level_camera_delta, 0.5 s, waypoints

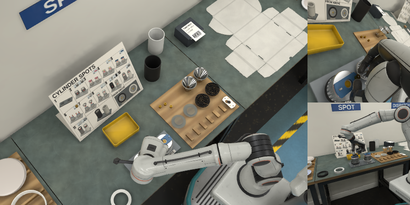R 35 1479 472, 0 100 0, 30 0 95, 7, tips 24 46 154, 25 88 156, 9 62 105, -14 57 93, -31 56 84. Base. Camera 1566, 4 89 45, 100 -4 0

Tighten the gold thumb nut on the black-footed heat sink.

R499497503499411501500t500500500i500500500m500500500r500500499l500500500
